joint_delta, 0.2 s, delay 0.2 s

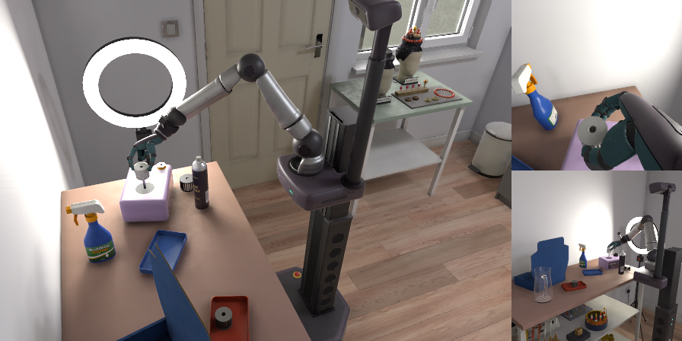R joints 39 41 12 86 68 33 -46, 665 -169 1204, 29 62 -73, 91 -42 0, 44, tips 16 16 124, 23 76 125, 7 76 125, -10 43 56, -22 42 51. Torso joints 872. Base. Camera 736 1144 2120, -30 -75 -59, -93 36 2

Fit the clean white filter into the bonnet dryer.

R510541514507550479423485t502524495i500488498m500489497r500500500l500500500 B500500500
